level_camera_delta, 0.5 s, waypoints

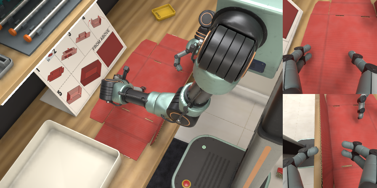R 126 1129 870, -38 75 -54, -85 -5 52, 52, tips 0 -35 133, 12 34 134, -12 34 134. L -103 1160 847, 26 73 63, 90 6 -44, 92, tips 0 55 145, 12 -54 147, -12 -54 147. Base. Camera 1202, -4 82 56, 100 5 0

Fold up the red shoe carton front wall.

R501501499500500500486t500509496i500492496m500492496 L486490497496500500485t500490498i500510499m500509498 B500500500
